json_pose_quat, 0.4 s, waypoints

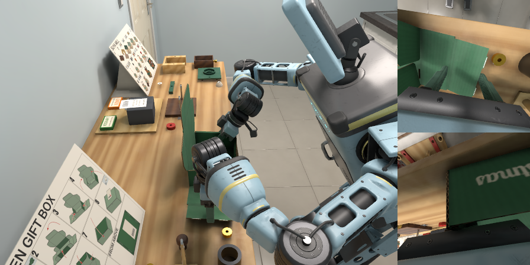R 480 -159 29, 59 -6 -80, 11 99 0, 10. L 506 175 38, -1 -6 -100, 10 99 -6, 73. Base. Camera 521 814 729, 1 -83 -56, -100 1 -4
{"right": {"position": [0.480, -0.159, 0.029], "rotation": [0.312, 0.052, 0.948, -0.015], "gripper": 0.010}, "left": {"position": [0.506, 0.175, 0.038], "rotation": [0.005, -0.050, -0.998, 0.031], "gripper": 0.073}, "base": [0.000, 0.000, 0.000]}

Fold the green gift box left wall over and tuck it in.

{"right": {"position": [0.482, -0.160, 0.017], "rotation": [0.329, 0.054, 0.943, -0.018], "gripper": 0.008}, "left": {"position": [0.506, 0.183, 0.028], "rotation": [0.007, -0.059, -0.997, 0.041], "gripper": 0.070}, "base": [0.000, 0.000, -0.001]}
